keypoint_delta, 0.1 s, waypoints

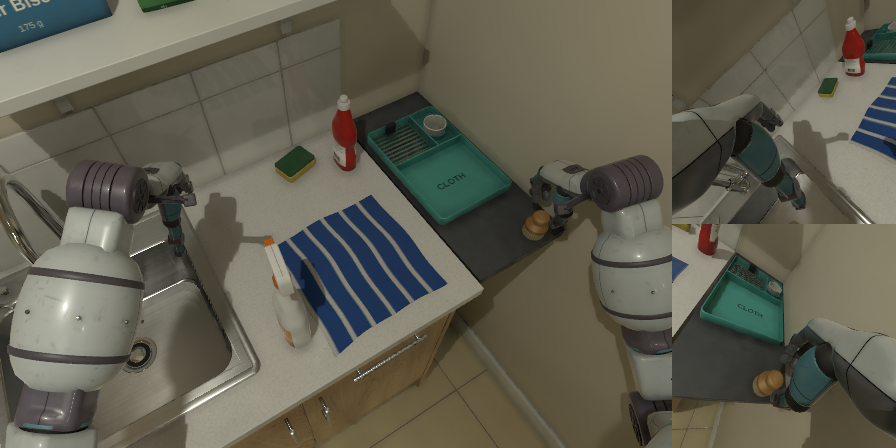R 449 830 605, 10 99 2, -18 0 98, 52, tips 21 21 153, 30 94 155, 5 94 155. L -315 705 508, 0 100 0, 12 0 -99, 119, tips 21 14 152, 30 -130 154, 6 -130 154. Base. Camera 934, -2 82 57, 100 3 0

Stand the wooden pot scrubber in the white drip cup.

R500538505501500498499500506t500500500i500500500 L500500500 B500500500
